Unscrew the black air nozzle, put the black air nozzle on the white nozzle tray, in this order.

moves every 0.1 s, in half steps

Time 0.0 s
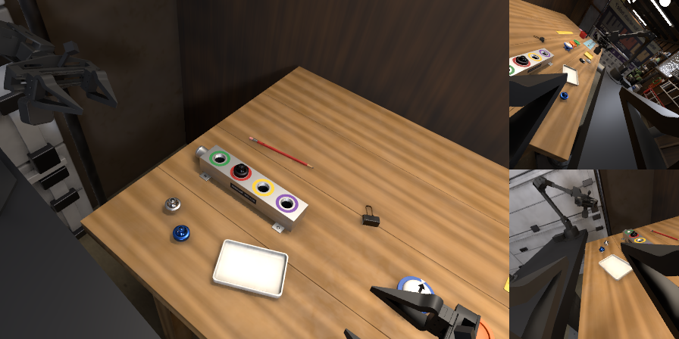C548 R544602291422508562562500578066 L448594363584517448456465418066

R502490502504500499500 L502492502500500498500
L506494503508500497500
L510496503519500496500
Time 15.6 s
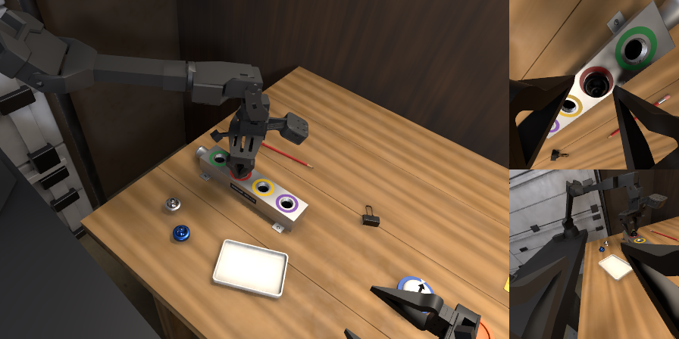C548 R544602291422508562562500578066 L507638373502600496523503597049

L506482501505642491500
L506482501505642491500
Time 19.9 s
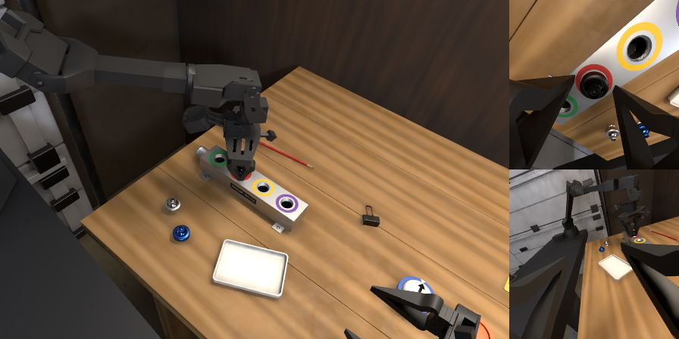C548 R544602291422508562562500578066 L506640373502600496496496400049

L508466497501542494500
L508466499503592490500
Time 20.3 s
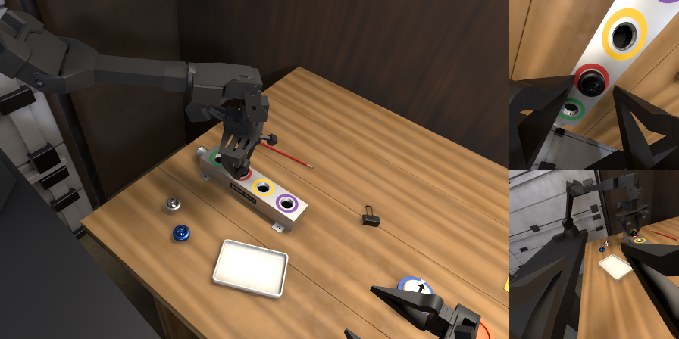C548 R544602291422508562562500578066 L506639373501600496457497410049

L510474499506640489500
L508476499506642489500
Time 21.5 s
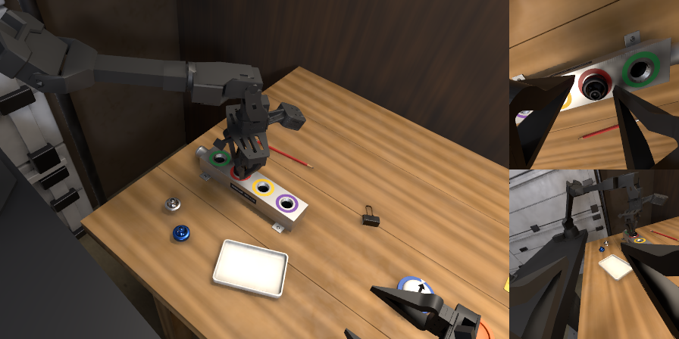C548 R544602291422508562562500578066 L507639373502600496481504598049

L508478499506642489500
L508478499506642489500
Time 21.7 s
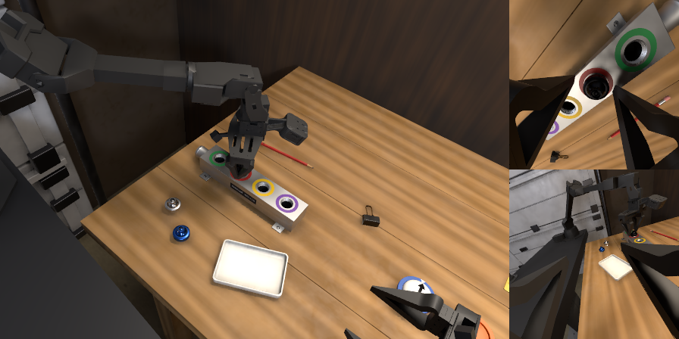C548 R544602291422508562562500578066 L507639373502600496523504597049

L508478499506642489500
L508478499504642488500
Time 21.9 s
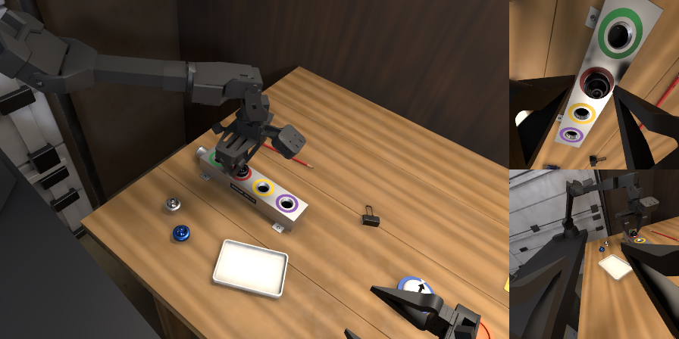C548 R544602291422508562562500578066 L507639373502600496560502580049

L508478499504642488500
L508478499504640488500
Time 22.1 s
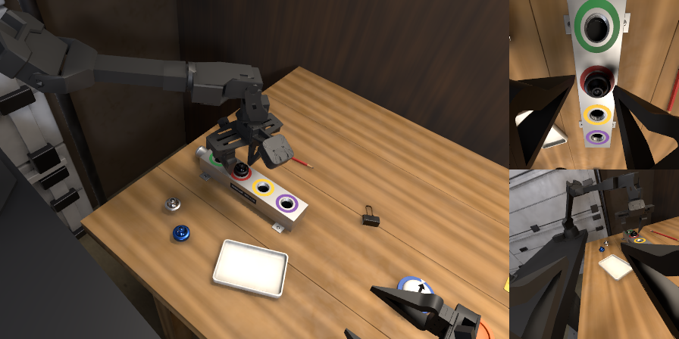C548 R544602291422508562562500578066 L507639373502600496588501548049

L508486499506640489500
L508492501506632487500
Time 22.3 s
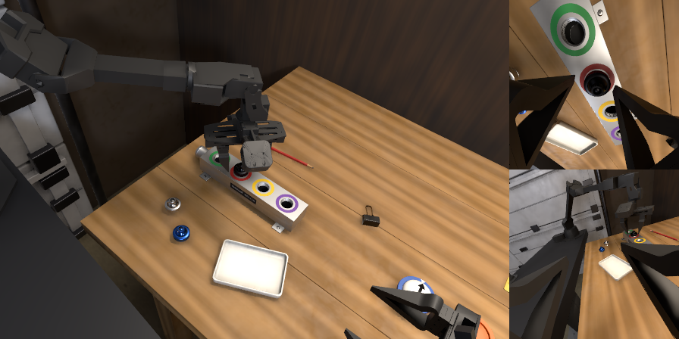C548 R544602291422508562562500578066 L507639373502600495600499508049

L508494501506594489500
L506492499503550492500
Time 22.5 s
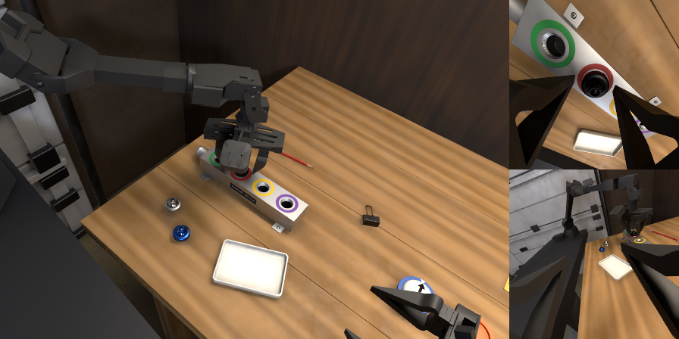C548 R544602291422508562562500578066 L507640373503600496596496474049

hold
hold
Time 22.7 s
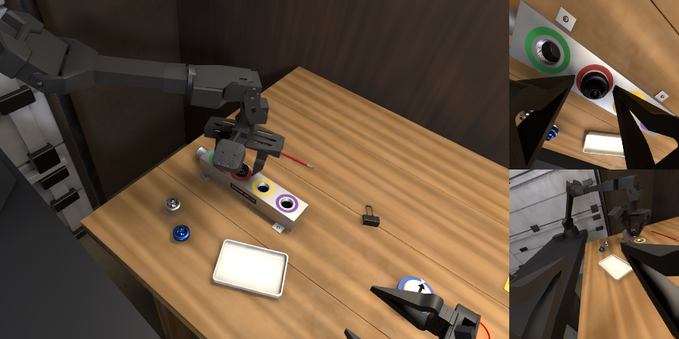C548 R544602291422508562562500578066 L507641373503600496595496468049

L506480499501502496476
hold
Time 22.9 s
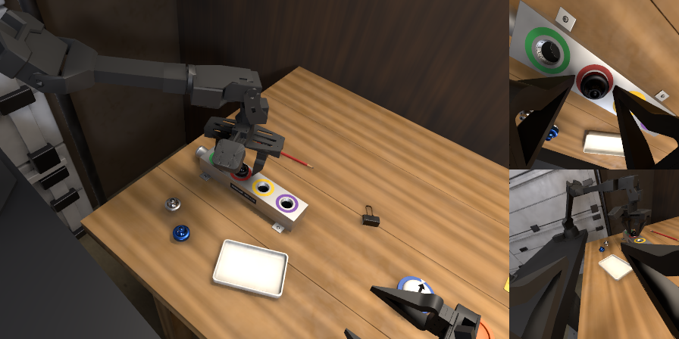C548 R544602291422508562562500578066 L507641373503600496595496468037

hold
hold
L506480499501498496500
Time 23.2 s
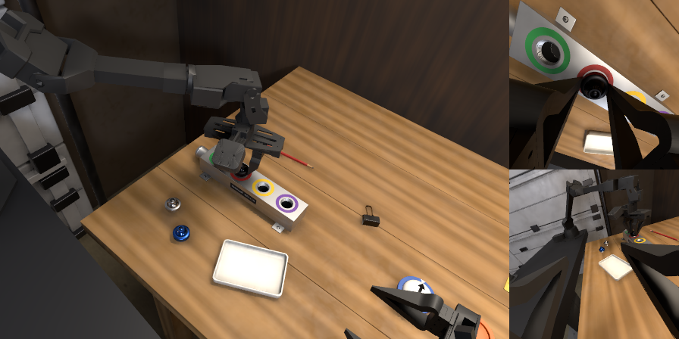C548 R544602291422508562562500578066 L507641373503600496595496468031

L506480499501482496500
L506480499499460496490
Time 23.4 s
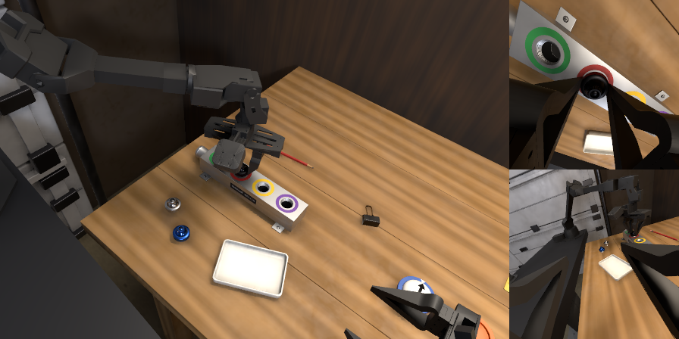C548 R544602291422508562562500578066 L507641373503600496595496469031

L506480499498426498500
L504480501496396499500
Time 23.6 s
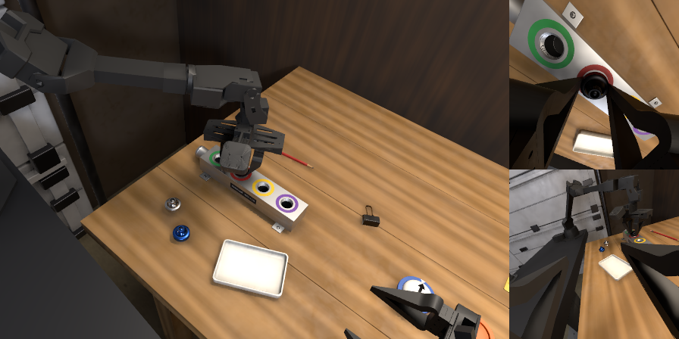C548 R544602291422508562562500578066 L507641373503600496599496486031

L504478501496372501500
L502478500496358501500
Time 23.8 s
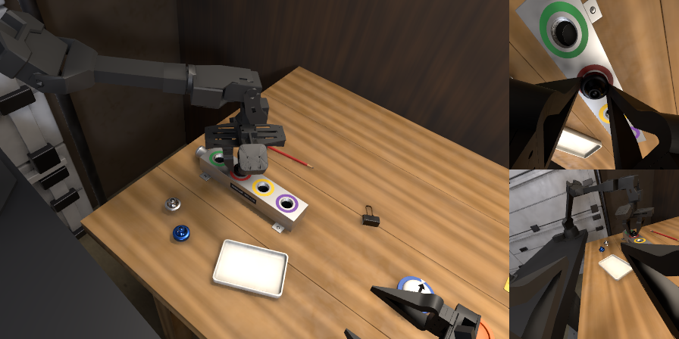C548 R544602291422508562562500578066 L507641373503600496598497522031

L502478500494352503500
L500478498494350503500
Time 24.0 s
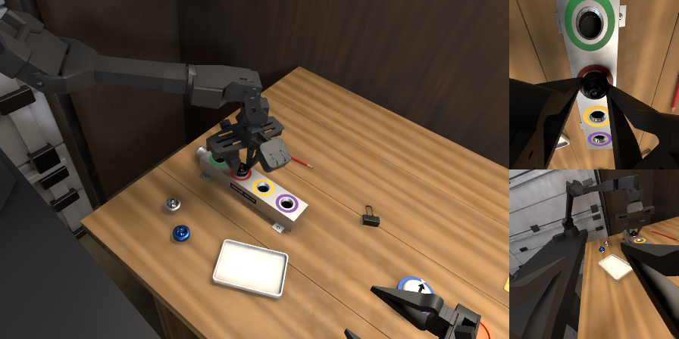C548 R544602291422508562562500578066 L508641373504600496579499561031

L500478498494350503500
L498478498493348505500
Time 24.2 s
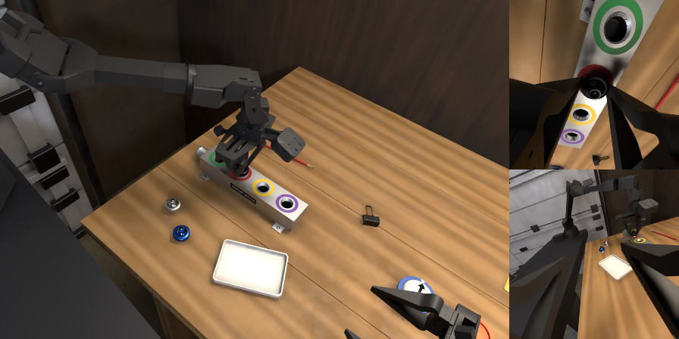C548 R544602291422508562562500578066 L508640374504600496545501589031

L499478496493350505500
L497478496493350505500
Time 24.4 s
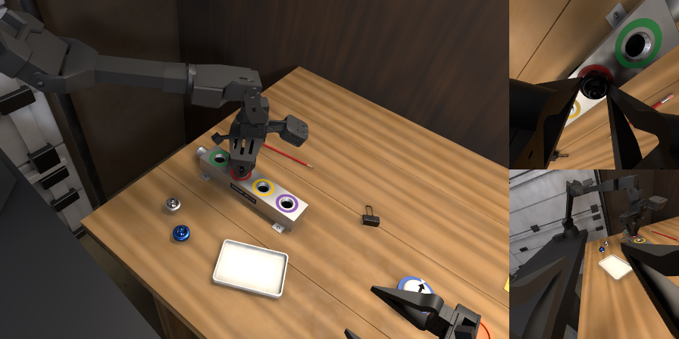C548 R544602291422508562562500578066 L508640374505600497502503600031

L497478494493352505500
L497478492491352505500
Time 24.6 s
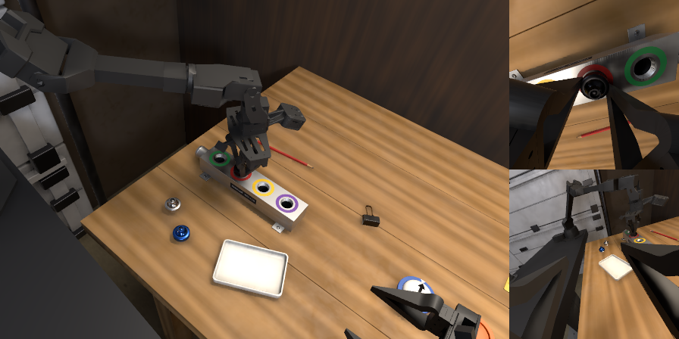C548 R544602291422508562562500578066 L508640374504600497459505591031

L497478492491352505500
L497478490491350505500
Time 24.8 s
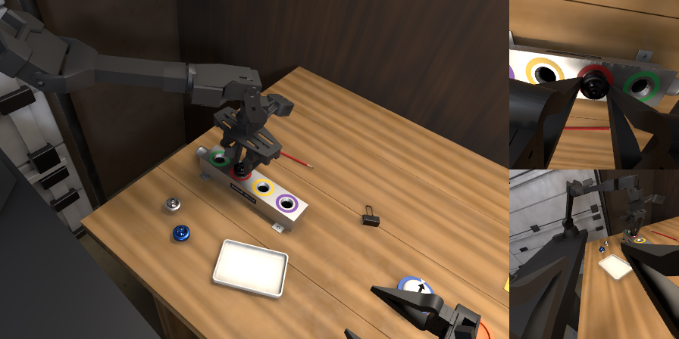C548 R544602291422508562562500578066 L508640374504600497424505565031

L500476488491352505500
L500476488493352505500
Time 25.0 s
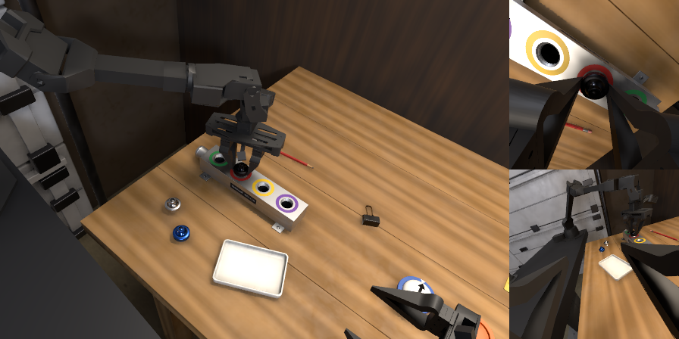C548 R544602291422508562562500578066 L507640375504600497403505525031

L502476488494352503500
L504476488494350503500
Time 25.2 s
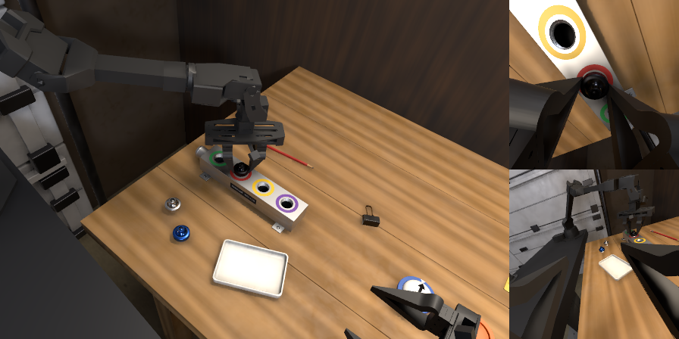C548 R544602291422508562562500578066 L507640374503600496402502481031

L504476488494352503500
L506474489494354503500
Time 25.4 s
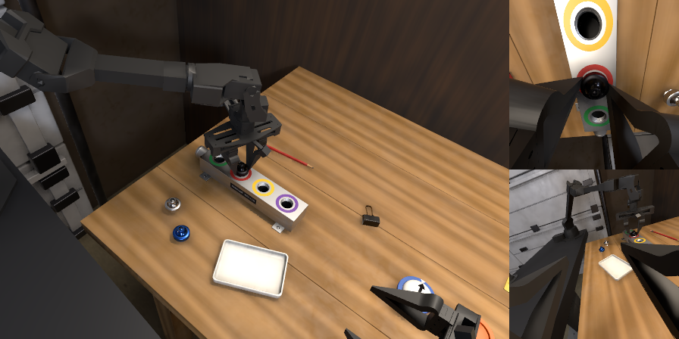C548 R544602291422508562562500578066 L507640374503600496419500441031

L506474489496362501500
L507474491496376499500
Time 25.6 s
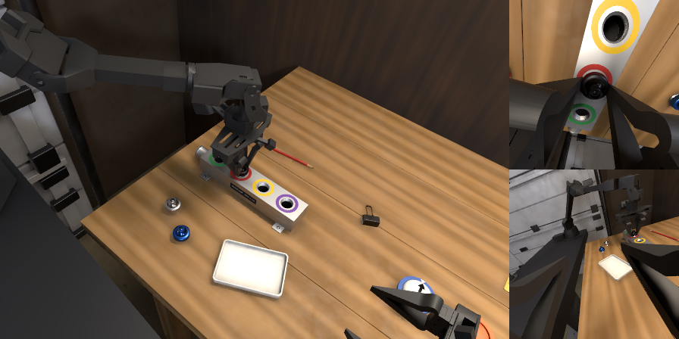C548 R544602291422508562562500578066 L506640374502600496452497412031

L509472491498406498500
L509466493498436498500
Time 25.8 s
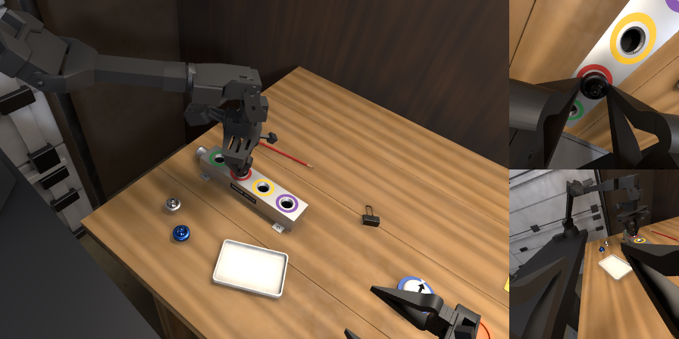C548 R544602291422508562562500578066 L506640374502600496482496402031

L509456493499466496500
L509446495
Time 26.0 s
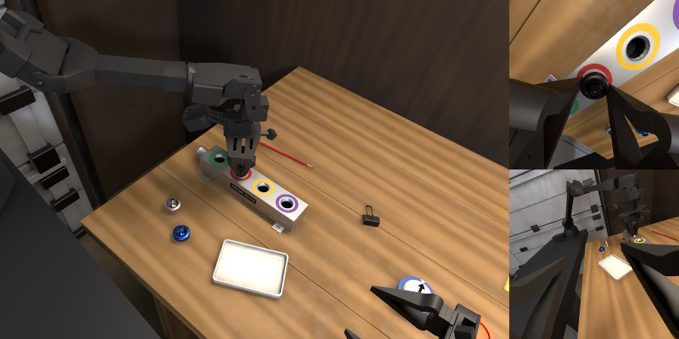C548 R544602291422508562562500578066 L506639374502600496495496400031

L509440495
L510438497
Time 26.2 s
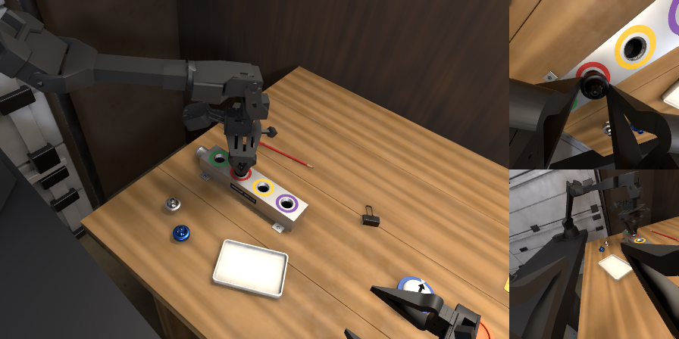C548 R544602291422508562562500578066 L506638373501600495497495400031

L510442497
hold
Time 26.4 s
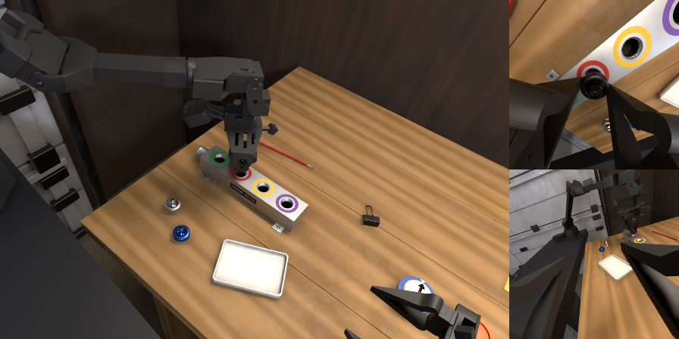C548 R544602291422508562562500578066 L506636373501600495497495400031

hold
hold
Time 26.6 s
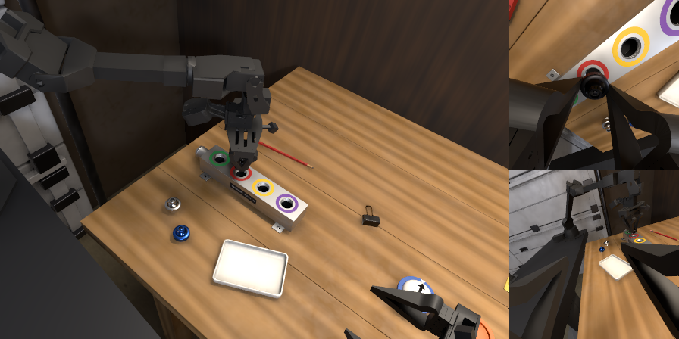C548 R544602291422508562562500578066 L506635373501600495497495400031

L510454487504502486500
L512446471505506478500
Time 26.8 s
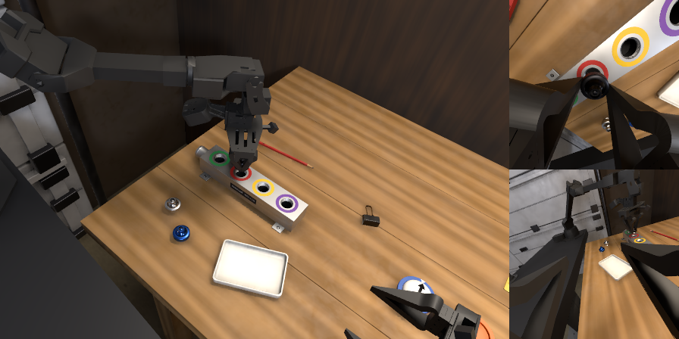C548 R544602291422508562562500578066 L506635373501600496497496400031

L518440442508512469500
L524432410509520459500
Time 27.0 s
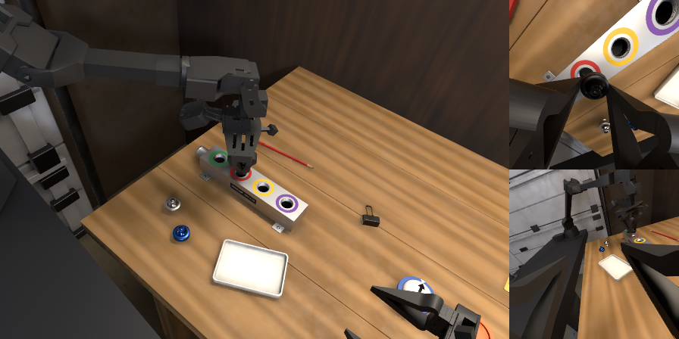C548 R544602291422508562562500578066 L507634369507600498494498400031

L525438388510526457500
L525448376508528457500
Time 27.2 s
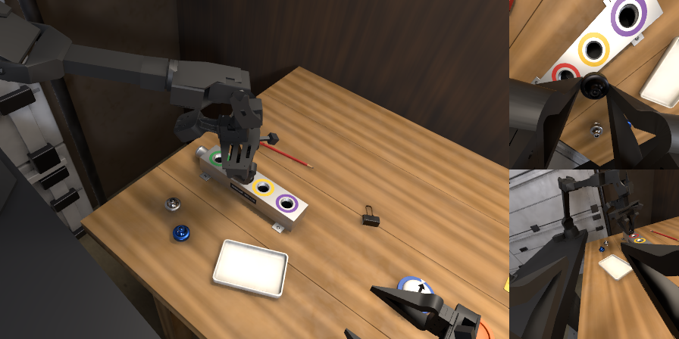C548 R544602291422508562562500578066 L509632360517599499487501401031

L521460376505528462500
L520468380502528468500
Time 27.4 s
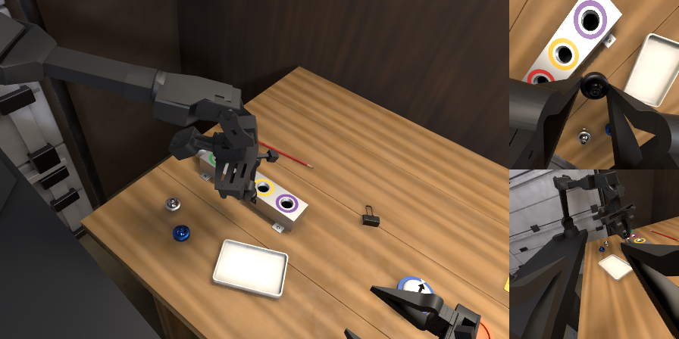C548 R544602291422508562562500578066 L511632350525597499479504402031

L520476384499526474500
L521486386499524480500
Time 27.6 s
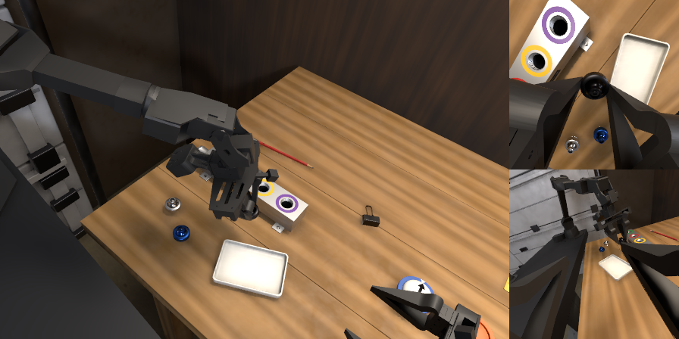C548 R544602291422508562562500578066 L512634341529596497472505404031

L522500392498522484500
L519520402497520490500
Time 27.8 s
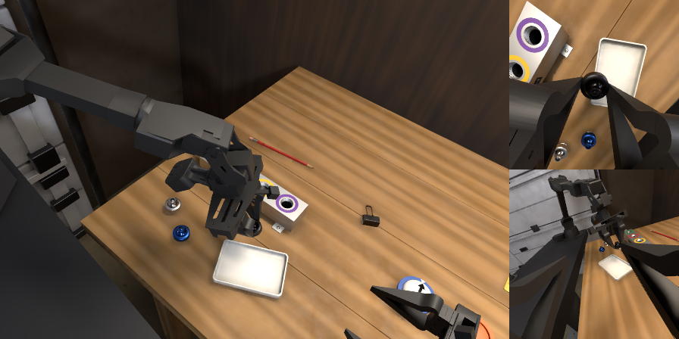C548 R544602291422508562562500578066 L513634332532595495467506406031

L516536425497516494500
L515532451
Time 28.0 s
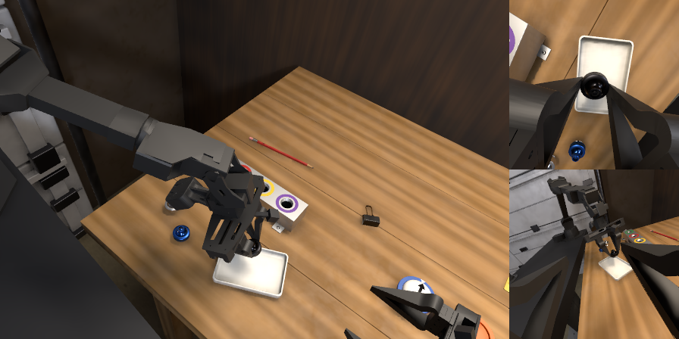C548 R544602291422508562562500578066 L513639326531595493462505407031

L515512478
hold
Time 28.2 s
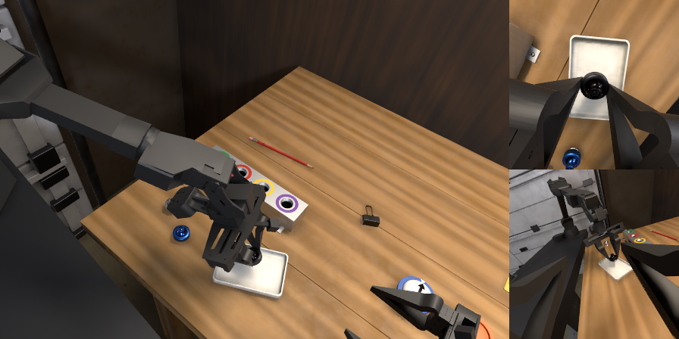C548 R544602291422508562562500578066 L514641325532594492462505408031

L510490497499500496500
hold
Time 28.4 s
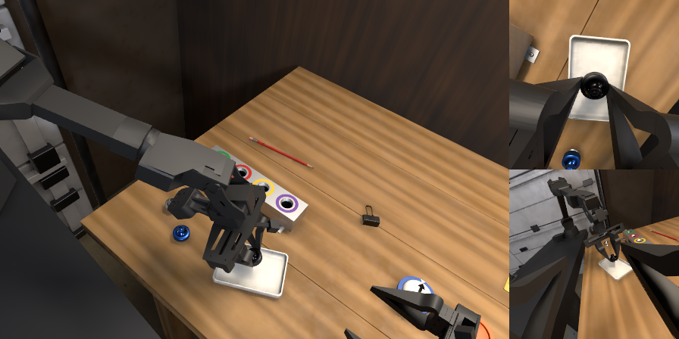C548 R544602291422508562562500578066 L514642325532595492462505408031

L508486497
L506494497
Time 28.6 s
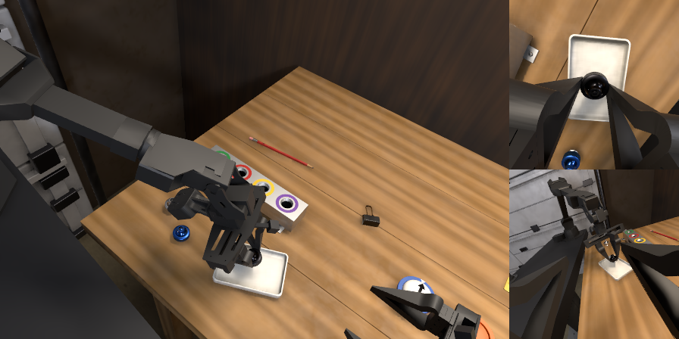C548 R544602291422508562562500578066 L514642325532595492462505408031

L504506497
L503518496
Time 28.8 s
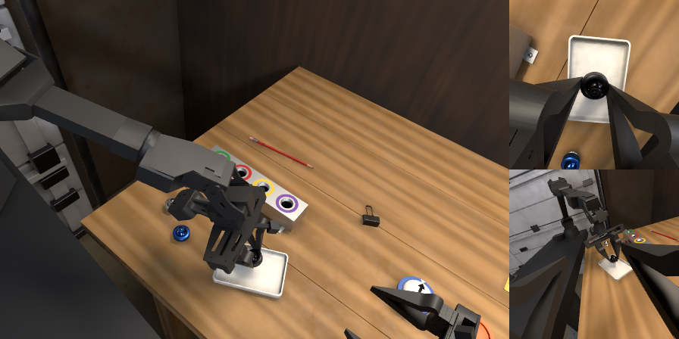C548 R544602291422508562562500578066 L514643325532594492462505408031

L499524496
L499520496
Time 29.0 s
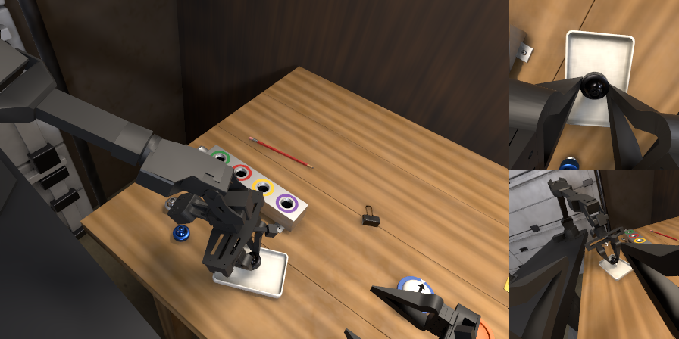C548 R544602291422508562562500578066 L514646325532594492462505408031

L501514496
hold
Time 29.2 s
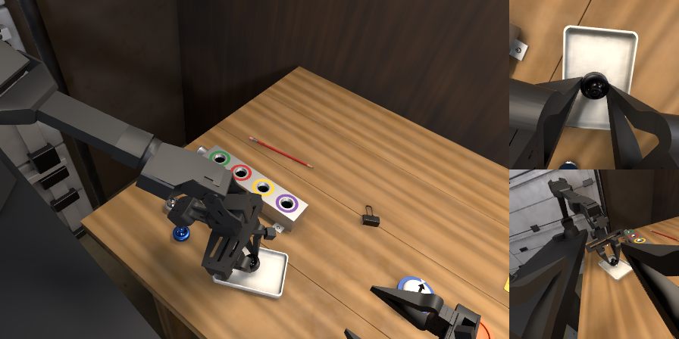C548 R544602291422508562562500578066 L513647325532594492462505408031

L503498496500500498513
L503488496
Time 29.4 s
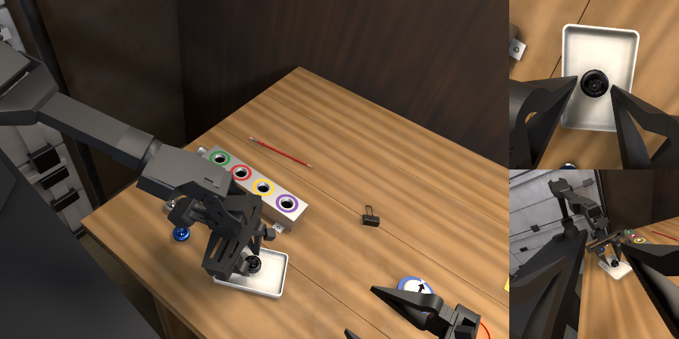C548 R544602291422508562562500578066 L513648325532594492462505408044

L503482496
L503480496
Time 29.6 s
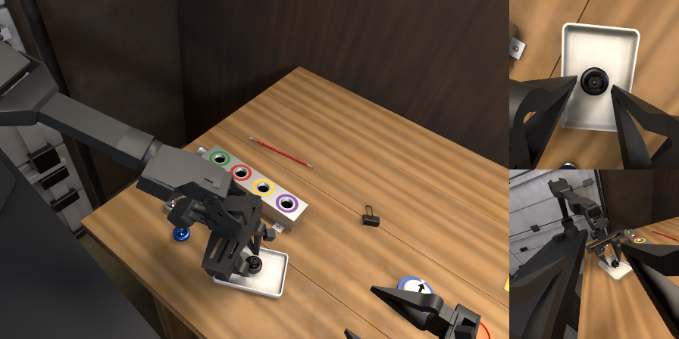C548 R544602291422508562562500578066 L513648325532594492462505408044

hold
L504478497
hold
L506476497
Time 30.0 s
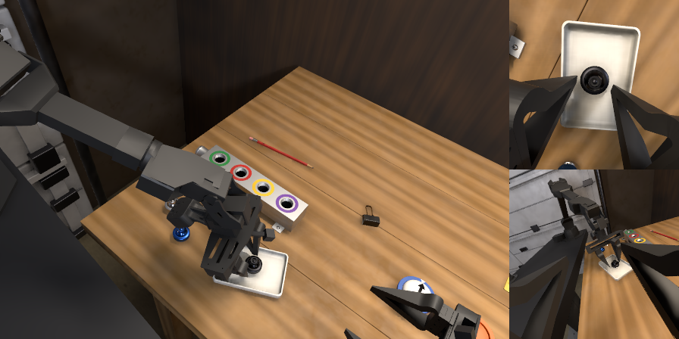C548 R544602291422508562562500578066 L513648325531595493462505408044

L509462495
L509442495
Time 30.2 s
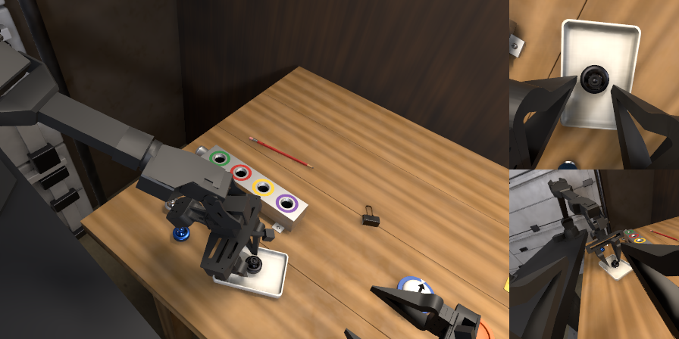C548 R544602291422508562562500578066 L512648325530595493462505408044

L507412495497502492500
L500382498
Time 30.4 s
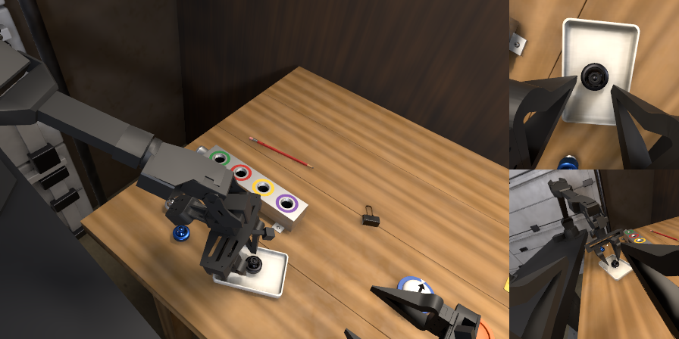C548 R544602291422508562562500578066 L512646325529595493462505408044

L484348502496502483500
L463334505494500483522
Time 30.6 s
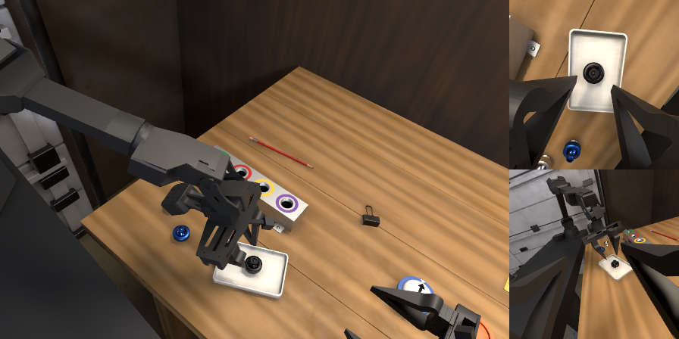C548 R544602291422508562562500578066 L511637325531595492461505408044

L446348509494500483500
L442372510494500485500
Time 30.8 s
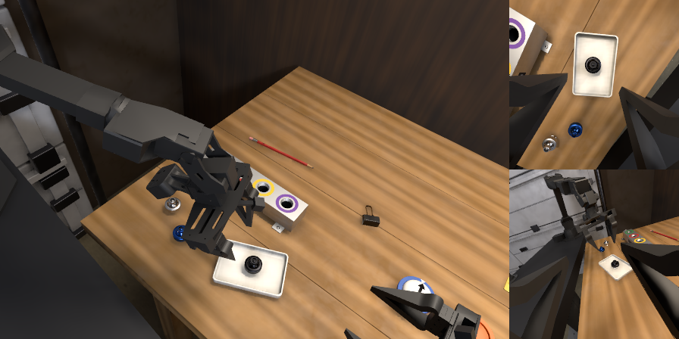C548 R544602291422508562562500578066 L506627325534594491461505408066

L457408508
hold
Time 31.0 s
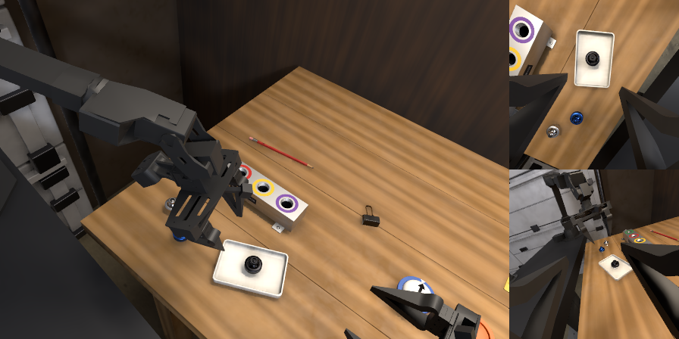C548 R544602291422508562562500578066 L502622326535593490461505408066

hold
hold
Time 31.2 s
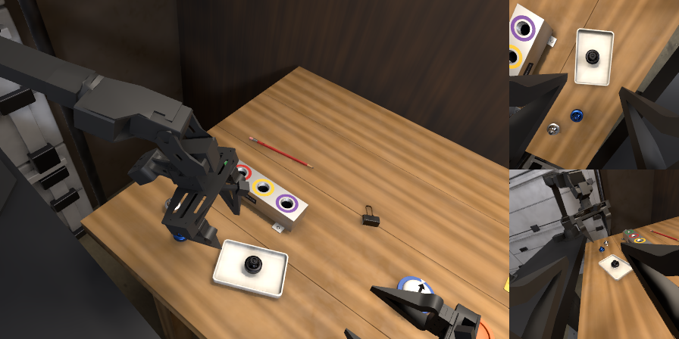C548 R544602291422508562562500578066 L502622326535593490461505408066

hold
hold
